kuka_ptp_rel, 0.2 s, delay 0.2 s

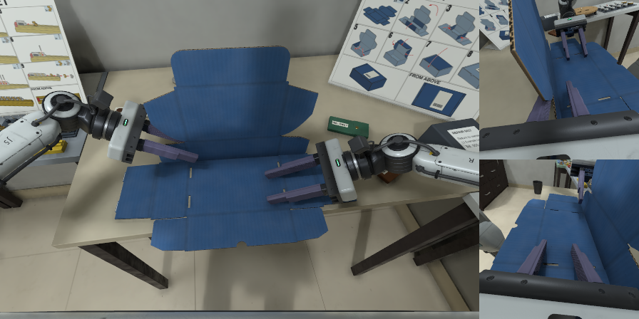R joints 62 56 -94 98 -37 39 -94, 414 -76 819, 0 88 -48, 100 1 0, 56. L joints 43 47 -51 84 -61 65 -80, 488 110 861, 2 -88 -48, -100 0 -3, 33. Torso joints 338. Base. Head 0 54. Camera 142 0 1297, 59 0 -81, 0 -100 0

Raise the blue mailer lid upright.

L: PTP_REL {A1 0.49, A2 -2.64, A3 -0.59, A4 -4.66, A5 -0.55, A6 0.53, A7 -2.04}
L: GRIP(18.5)
